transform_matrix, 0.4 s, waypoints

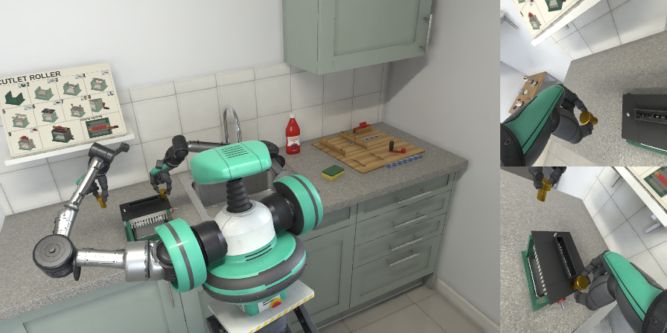R 490 97 1084, -1 1 -100, 84 54 0, 17, tips 13 25 124, 15 70 125, 6 45 63, -10 43 56, -22 42 51. L 490 315 1144, 0 -1 -100, -89 -46 1, 12, tips 15 -28 124, 16 -65 126, 6 -45 62, -10 -43 56, -22 -41 51. Base. Camera -737 413 1805, 77 -44 -47, -53 -85 -7
right matrix: -0.540 0.842 -0.010 0.490 0.842 0.540 0.012 0.097 0.016 -0.002 -1.000 1.084; gripper: 0.017; thumb: 0.013 0.025 0.124; index: 0.015 0.070 0.125; middle: 0.006 0.045 0.063; ring: -0.010 0.043 0.056; little: -0.022 0.042 0.051
left matrix: 0.461 -0.887 -0.003 0.490 -0.887 -0.461 -0.009 0.315 0.007 0.007 -1.000 1.144; gripper: 0.012; thumb: 0.015 -0.028 0.124; index: 0.016 -0.065 0.126; middle: 0.006 -0.045 0.062; ring: -0.010 -0.043 0.056; little: -0.022 -0.041 0.051
base: 0.000 0.000 0.000

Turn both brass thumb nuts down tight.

right matrix: -0.821 0.571 -0.010 0.489 0.571 0.821 0.016 0.097 0.018 0.007 -1.000 1.083; gripper: 0.018; thumb: 0.014 0.025 0.124; index: 0.015 0.069 0.125; middle: 0.006 0.045 0.069; ring: -0.010 0.040 0.060; little: -0.022 0.040 0.055
left matrix: 0.461 -0.887 -0.003 0.490 -0.887 -0.461 -0.009 0.315 0.007 0.007 -1.000 1.145; gripper: 0.000; thumb: 0.017 -0.039 0.121; index: 0.017 -0.053 0.122; little: -0.021 -0.041 0.051
